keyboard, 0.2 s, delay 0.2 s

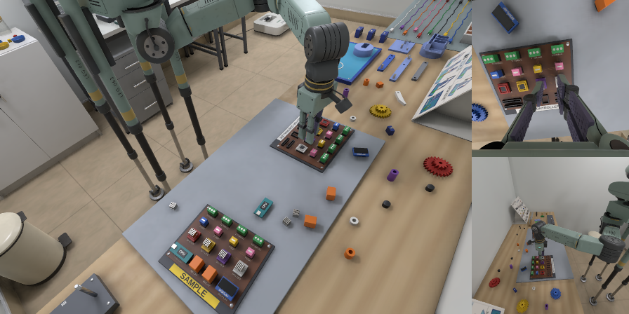R 154 493 505, -1 100 0, -75 -1 -66, 24. Base. Camera 570, -8 75 66, 99 10 0

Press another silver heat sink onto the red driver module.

> a9 s21 e8
